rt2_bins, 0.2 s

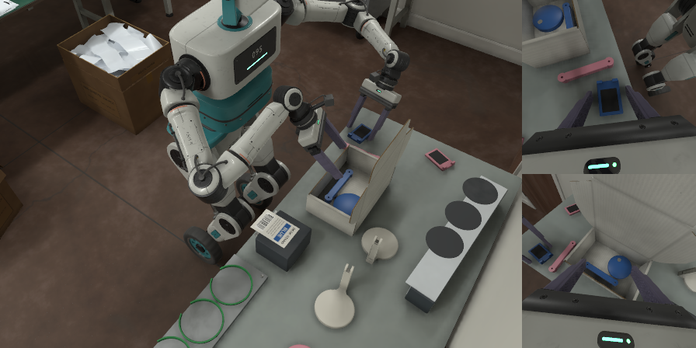R 493 -66 158, 56 26 -79, 42 -91 0, 108. L 439 205 21, -7 -51 -85, -99 13 0, 79. Base. Camera 825 -879 1141, -38 50 -78, 80 60 -1

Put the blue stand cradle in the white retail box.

0 128 128 128 128 128 128 40 128 128 127 128 128 128 98 128 128 128
